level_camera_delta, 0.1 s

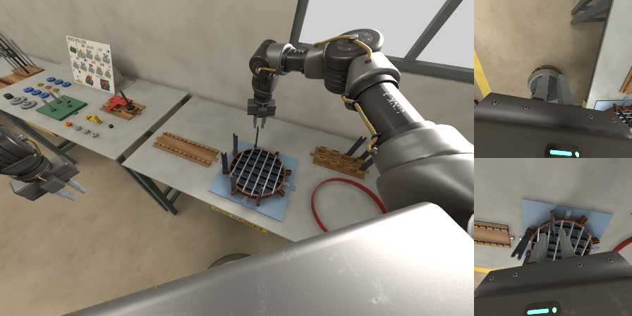R 98 507 568, 0 100 0, 100 0 -3, 24. L -493 470 220, 0 100 0, 63 0 78, 18. Base. Head -15 53. Camera 693, 0 80 60, 100 0 0

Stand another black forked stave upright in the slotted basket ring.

R517483498500508500500 L500500500
